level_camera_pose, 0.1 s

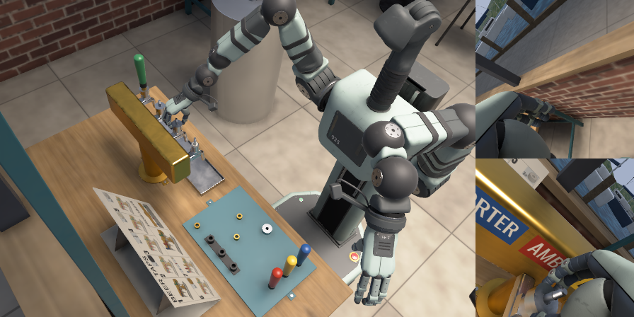R -135 987 834, -6 100 -4, -94 -7 -35, 26, tips 11 18 104, 21 57 106, 5 56 105, -8 35 48. L 270 695 247, -1 100 -1, 8 1 100, 81, tips 13 10 103, 18 -89 104, 3 -89 105, -11 -90 102. Base. Camera 1237, 5 81 58, 100 -7 0
R466747459494600496406493465026t500500500i500500500m500500500r500500500 L568674312499600499508501600081t500500500i500500500m500500500r500500500 B500500500

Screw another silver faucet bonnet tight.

R466747458493600500401493509012t505530489i497483495m500486494 L568674312499600500508500600081
